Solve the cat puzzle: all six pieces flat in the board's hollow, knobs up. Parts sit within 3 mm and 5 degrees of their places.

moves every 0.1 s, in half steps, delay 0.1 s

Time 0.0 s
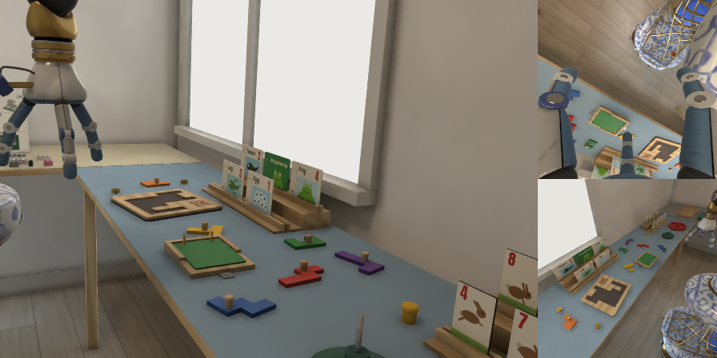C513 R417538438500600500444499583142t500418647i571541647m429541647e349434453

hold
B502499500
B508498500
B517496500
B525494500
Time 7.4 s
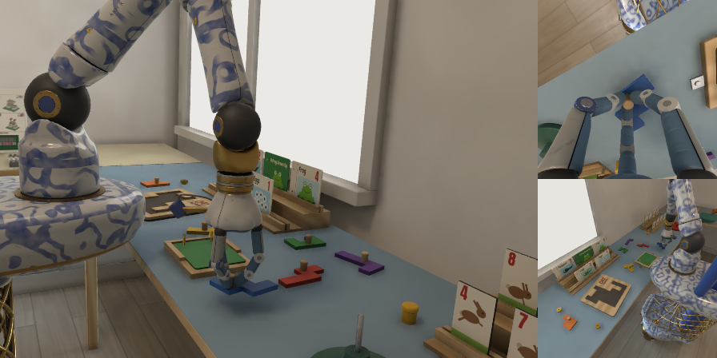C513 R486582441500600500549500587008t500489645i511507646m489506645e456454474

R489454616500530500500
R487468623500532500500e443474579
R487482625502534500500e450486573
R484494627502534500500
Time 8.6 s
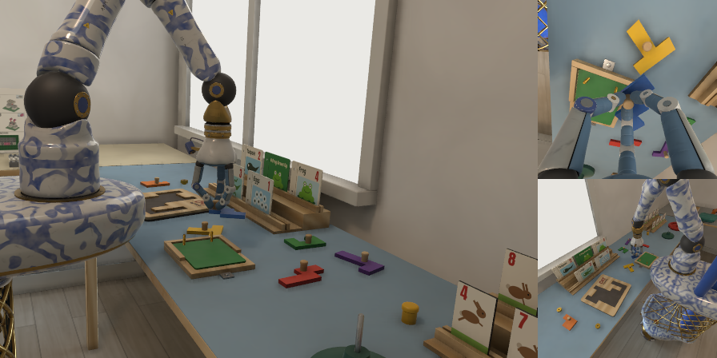C513 R470573520500600499595501531008t500489645i511507646m489506645e421447516

R453500615502532498500
R449500615502532500500t500510495m515493492
R447500611504534500500
R443500611502534500500e438528540
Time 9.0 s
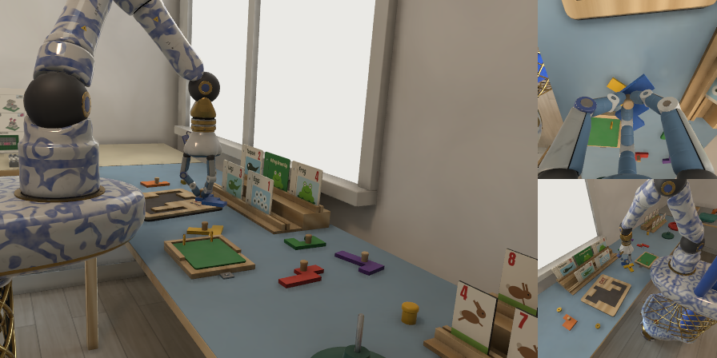C513 R459573545500600499600500506008t500489645i511507646m489506646e408451526

R439500611502534500500e436534540
R435500608502534500500e440534535
R434500606504534500500e442536531
R434502606504534500500e446542529
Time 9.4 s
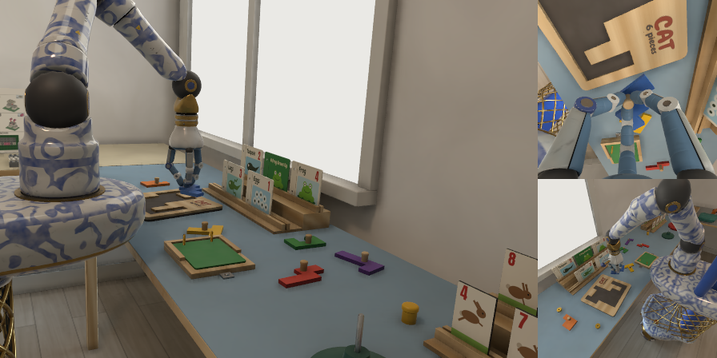C513 R445573569500600499598499480008t500489645i511507646m489506646e394458535

R432512606502532500500e452550531
R430526604502532502500e458558536
R439536589502528502500
R456540566502522500500
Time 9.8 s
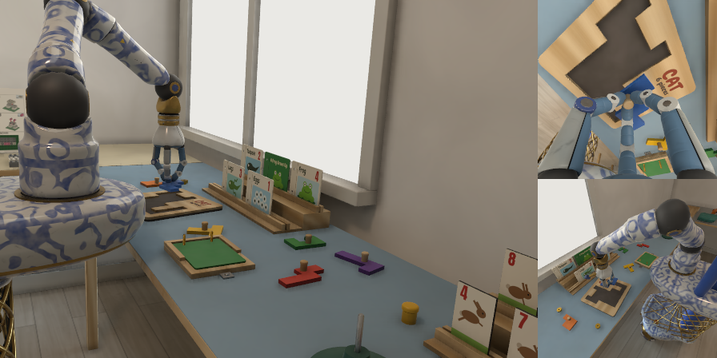C513 R429577591500600499590500456008t500489645i511507646m489506646e382469542

R474536541504514500500
R489530517
R500520504
R502512500
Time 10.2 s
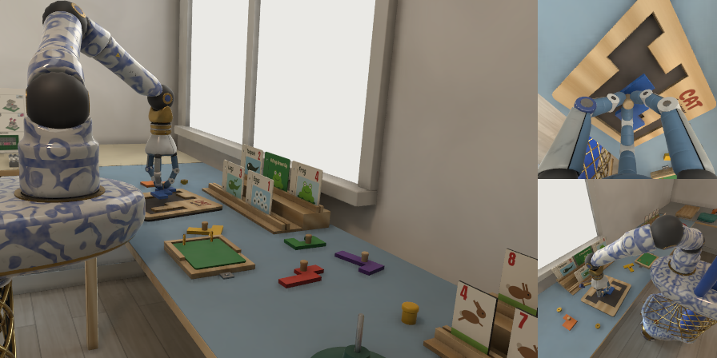C513 R424584599500600500586500449008t500489645i511507646m489506646e379478547

hold
hold
hold
hold
R500502498
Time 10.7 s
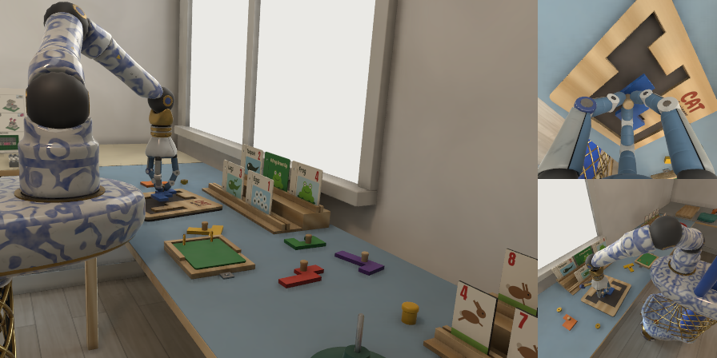C513 R424586599500600501586500449008t500489645i511507646m489506646e379478547

R500504494498500498500
R500506492496498498500
R500506492
R502508496
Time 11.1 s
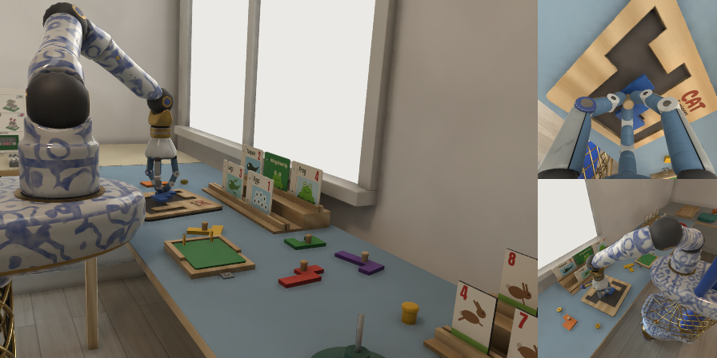C513 R424586598501600499586499449008t500489645i511507646m489506646e379479547

R502510498
R500510500
R500510500
R500510500
